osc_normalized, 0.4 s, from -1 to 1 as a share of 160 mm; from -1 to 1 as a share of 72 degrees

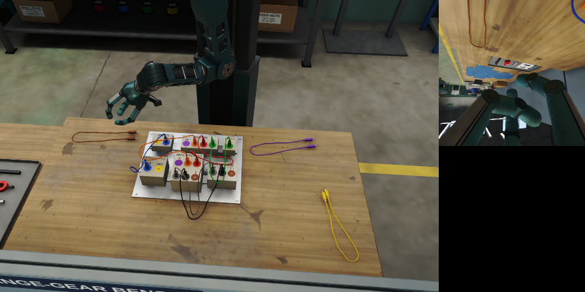R 302 -224 1021, 52 -53 -68, 85 38 35, 25, tips 0 29 106, 14 8 153, -14 8 152. Base. Camera 901 438 1866, -58 -27 -77, -42 91 0

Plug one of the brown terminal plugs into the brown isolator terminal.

[-0.221, -0.041, -0.432, 0.235, 0.341, 0.114, 0.67, 0.000, 0.000, 0.000, 0.000, 0.000, 0.000, 0.000, 0.000, 0.000, 0.000, 0.000, 0.000]
